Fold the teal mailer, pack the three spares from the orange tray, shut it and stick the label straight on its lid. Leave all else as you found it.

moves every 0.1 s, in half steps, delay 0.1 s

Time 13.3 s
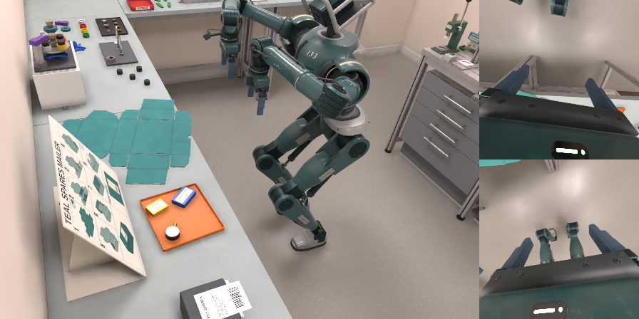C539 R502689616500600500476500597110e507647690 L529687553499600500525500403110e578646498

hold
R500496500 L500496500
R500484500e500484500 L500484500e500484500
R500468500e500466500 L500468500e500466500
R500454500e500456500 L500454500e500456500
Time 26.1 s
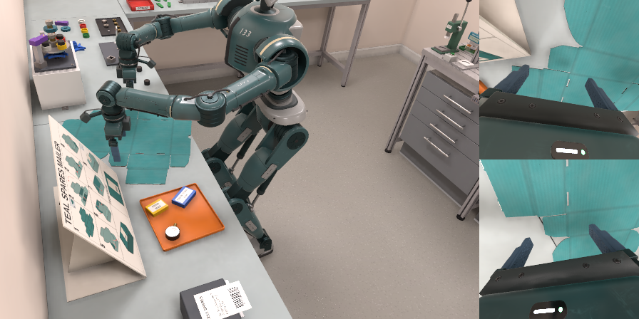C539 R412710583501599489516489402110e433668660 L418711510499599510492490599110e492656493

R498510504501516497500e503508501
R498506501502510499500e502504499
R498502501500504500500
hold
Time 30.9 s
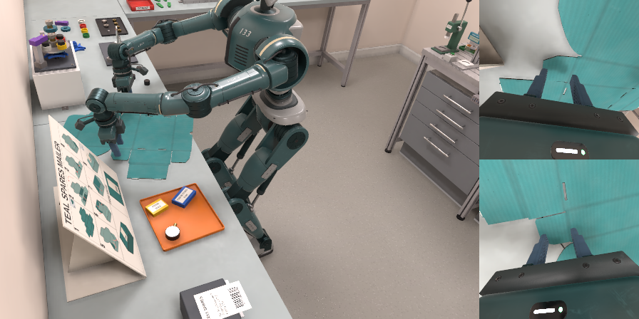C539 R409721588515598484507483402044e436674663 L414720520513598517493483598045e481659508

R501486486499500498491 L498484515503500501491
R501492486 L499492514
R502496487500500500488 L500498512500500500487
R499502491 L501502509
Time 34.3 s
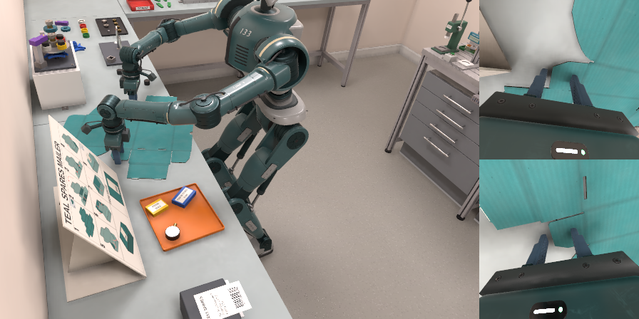C539 R411727595500600490505490401045e438676670 L414726515499600510495490599045e489663499

R501500483 L499500514
R501500483 L499500514
R501498490 L501496509
R500494496 L500492507
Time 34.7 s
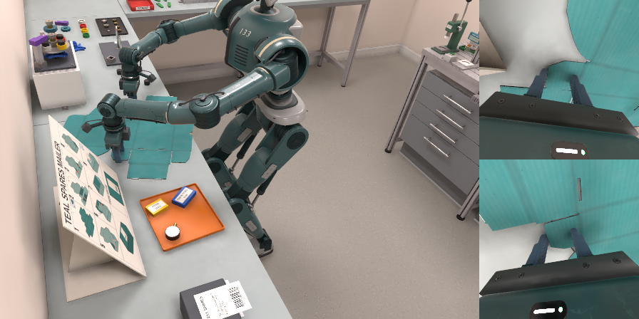C539 R411727593501600490505490401046e437676668 L414726517499600510495490599046e488663499

R501486495 L499486505
R500480493 L500482507
R501476490 L499478510
R500472488 L498474513
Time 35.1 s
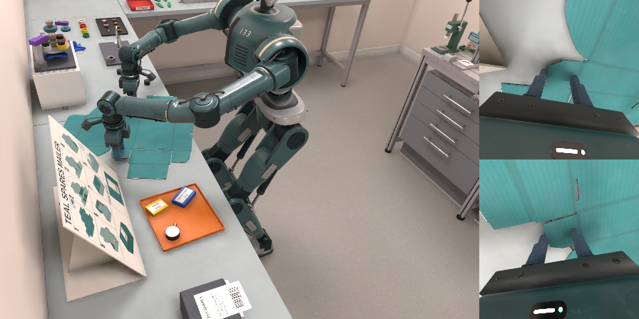C539 R411725592501600491505491401046e437675668 L414724517499600510495490599046e488662499

R501472486 L498472515
R501474486 L499476514
R501484497496500500500 L499486503504500500500
R500498512495500499500 L500498488506500499500
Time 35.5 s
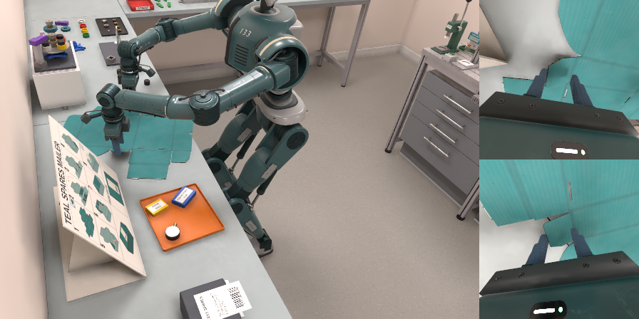C539 R411719590501600490505490401046e436673667 L414718520499599510495490599045e488659499

R496516521494500494500 L499514479506500494500
R495526519495498491500 L498526480505502490500
R498520513498498492500 L497520488
R499506505 L500508496
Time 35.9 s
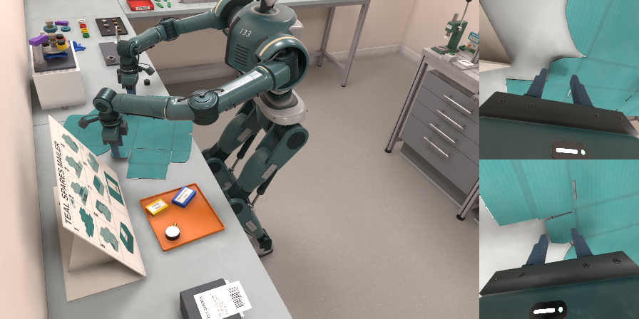C539 R410722594504599487505486401045e437674670 L414721516503599514495486599045e486660501

hold
R500500500
R500504500499500498500 L498502501499500498500
R495514499498500492500 L494512501502500492500
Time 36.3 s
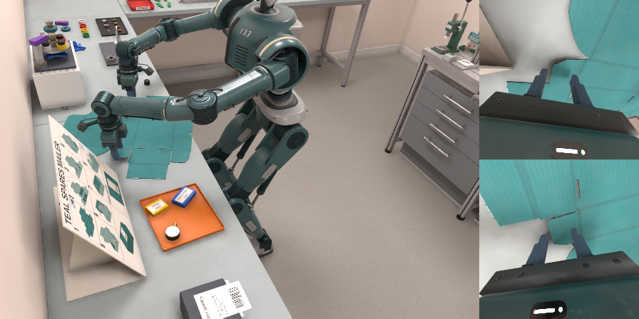C539 R410723594506599486505486401045e437675670 L414722516504599514495486599045e486661502

R491522496497498488500 L490520503503502486500
R493516488499498487500 L493516511503502489500
R498504480 L497504518500502493500
R501492483502500499500 L499494514498500497500
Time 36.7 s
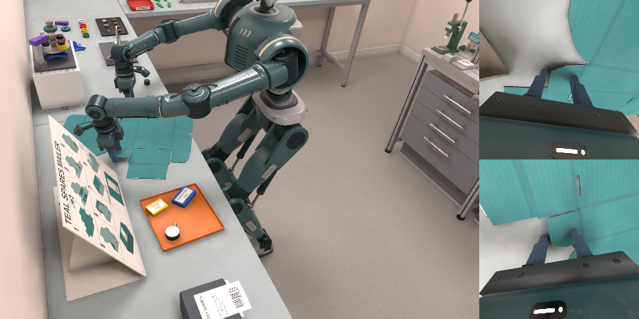C539 R409726593514598485505484401045e437676667 L412725517512598516495484599045e481661510

R502486487503500501500 L498486513497500499500
R501482486500500500500 L499484517
R501482483496500500500 L498482520504502500500
R502482480493498500500 L499482522507500500500
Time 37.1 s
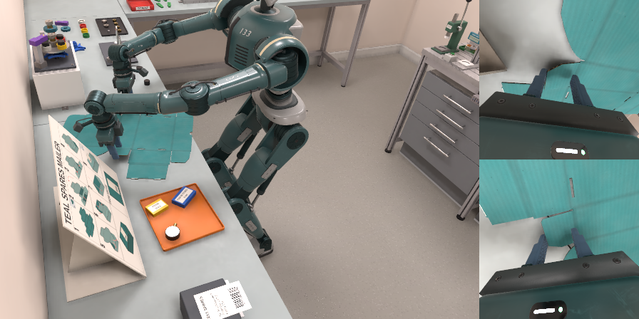C539 R409723591514598487505487401046e436674664 L412723518513598514495487599046e480660512

R502482476493498500500 L498484524507500500500
R502484476 L497486523
R502486480497500499490 L498488520503500501490
R501492486 L499492517
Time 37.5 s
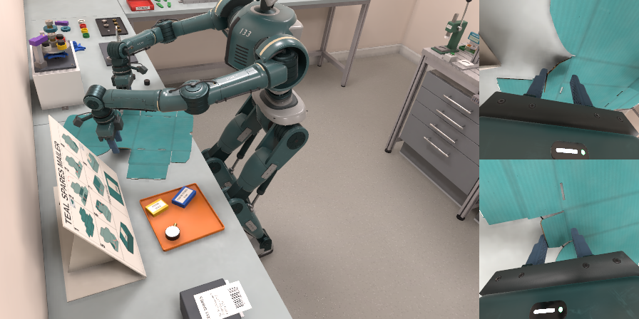C539 R409720587515598485505484401046e435673662 L412719522514598517495484599045e480659511

R502498487498500501482 L500498512503500501482
R500502488 L499500510
R499506491500500500488 L501506509500500500488
R500514493 L501514509
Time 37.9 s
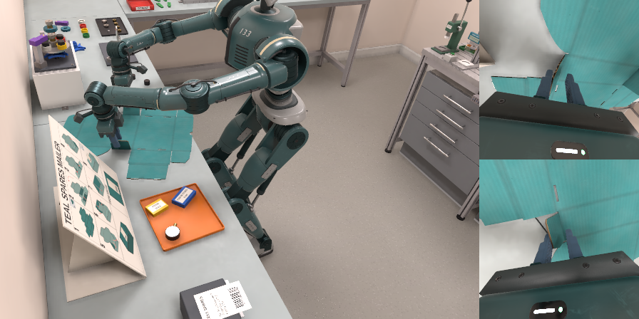C539 R409718585514598484505483402026e435673660 L412717525513598518495483598026e480658511

R501516495 L501518506
R501512497 L499512503
hold
R500500500
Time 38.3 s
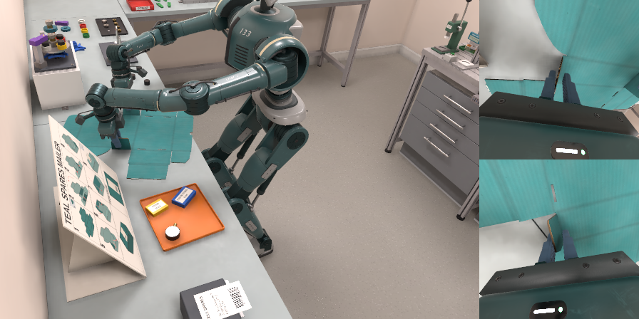C539 R409721584515598484505483402015e435674659 L412720526513598518495483598015e480660512

R500500500500500500485 L500500500500500500485
hold
hold
R500500500
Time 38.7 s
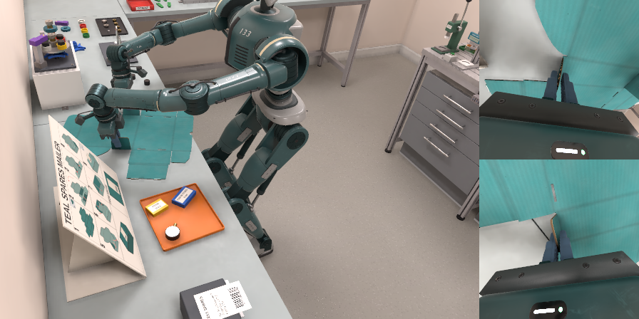C539 R409721583515598484505483402003e435674659 L412720527513597518495482598003e479660512

R501500502500500500500 L501500497
hold
hold
hold
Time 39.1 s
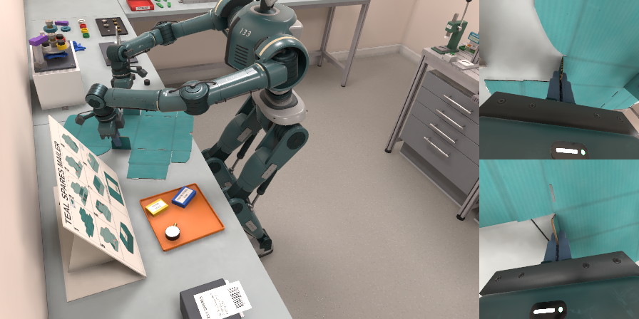C539 R410721583515597483504482402002e435674659 L412720527513597518495482598002e480660512

R497496502499496514500 L502496496499498514500
R494490501497494530500 L505492497500496531500
R496488500496492535500 L510492497501494537500
R489488502493488539500 L511492498500492539500
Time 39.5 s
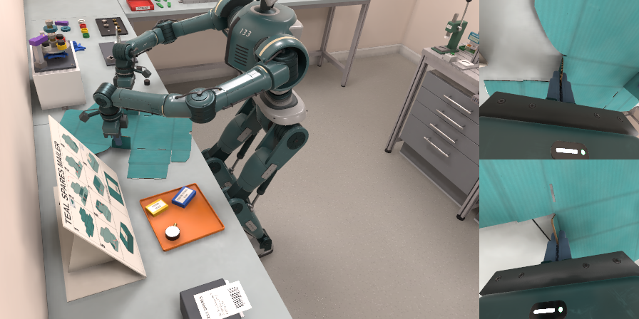C539 R409720583501598481509481402002e436674662 L413719526499598519495481598002e485661503

R476488503487478548500 L511492498502488550500
R466486502481470554500 L513492502505484558500
R464488503475464552500 L516494504505484558500
R466492506472460550500 L516496507503492556500
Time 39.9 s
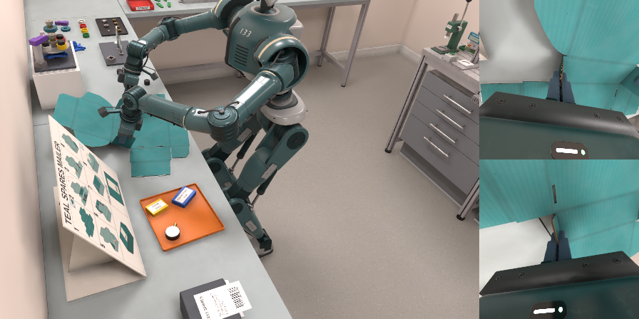C539 R403717583473590466533476409002e438674672 L415716526461590518492477597002e502664486

R475496508470458546500 L518500510503504556500
R487498510469454542500 L521502508504518554500
R503502512472450538500 L523508507503536547500
R513506513477450532500e523476554 L522510505498546539500
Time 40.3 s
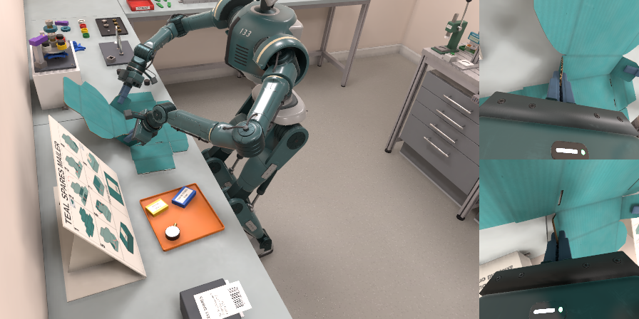C539 R399716585463566435567471431002e446676689 L419715527430566526508471595002e521669477

R511506510488458523500e501462529 L516512504494542525500
R504508507499464517500 L510514501492536514500
R501510506504468514500 L507514500491534508500
R501510506504466514500 L507516500488536507500e504524507
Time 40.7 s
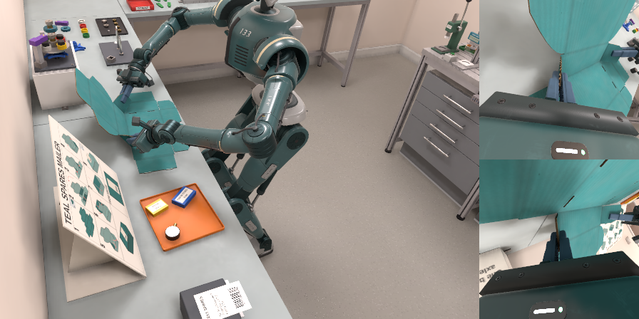C539 R400717587474552419586475456005e448671697 L421715526427552545538475589004e528667474

R498512508509456515500e505532485 L506516499484546505500e499546517
R495514508514446515500e496538470 L505516497483556503500e478540522
R495512508518438517500 L501514495479562503500e453522523
R493508504518434522500 L499510494474566507500
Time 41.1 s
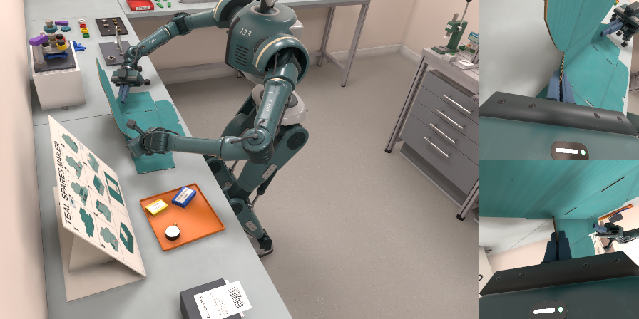C539 R400718589501553415598485492003e448677692 L422717525446553566570485570003e525676478

R494506501515434528500 L495508496472566512500
R493504500508436533500 L496506498474564518500
R496504498504440537500 L496502500473562525500
R498502497501442544500 L497502502475558532500
